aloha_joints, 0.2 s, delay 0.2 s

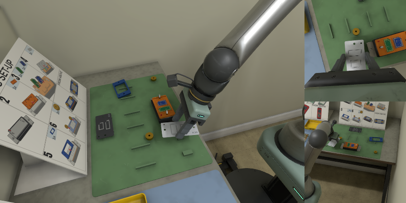R joints 99 27 97 131 -52 38 -137, 450 -108 59, 40 -8 -91, -20 -98 0, 57. Torso joints 402. Camera 596 238 498, -15 -73 -67, -97 26 -6
[1.726, 0.470, 1.700, 2.289, -0.904, 0.655, -2.385, 0.52, 0.402]

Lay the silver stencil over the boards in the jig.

[1.616, 0.186, 1.556, 2.200, -0.712, 0.733, -1.933, 0.48, 0.402]
